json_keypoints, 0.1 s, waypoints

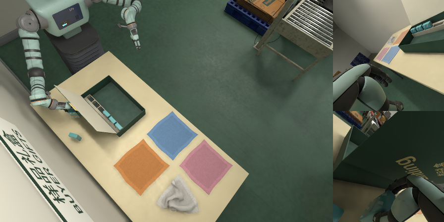R 596 -356 125, 13 6 -99, 62 77 13, 46, tips 13 10 104, 18 68 105, 3 69 105. L 496 243 202, 17 -4 -99, -95 25 -17, 43, tips 13 -11 104, 18 -67 105, 3 -67 105. Base. Camera 1297 -317 1257, -25 33 -91, 68 73 7
{"right": {"points": [580.3, -363.0, 244.2, 574.9, -381.4, 121.2, 616.1, -330.1, 129.6], "thumb": [12.8, 9.7, 104.3], "index": [17.7, 68.3, 105.2], "middle": [3.5, 68.8, 104.9]}, "left": {"points": [476.0, 248.1, 320.2, 465.8, 251.0, 196.5, 526.3, 235.2, 207.4], "thumb": [12.7, -11.3, 104.3], "index": [17.6, -67.2, 105.4], "middle": [3.5, -67.5, 105.5]}, "base": [0.0, 0.0, 0.000]}

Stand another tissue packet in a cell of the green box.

{"right": {"points": [563.0, -375.2, 261.4, 562.2, -387.5, 139.3, 594.3, -348.0, 145.9], "thumb": [13.5, 16.2, 104.5], "index": [17.6, 64.5, 104.5], "middle": [3.5, 66.9, 104.9]}, "left": {"points": [476.4, 247.4, 320.2, 466.2, 250.4, 196.5, 526.6, 234.6, 207.4], "thumb": [12.8, -11.3, 104.3], "index": [17.5, -67.4, 105.4], "middle": [3.4, -67.6, 105.5]}, "base": [0.2, -0.2, 0.000]}
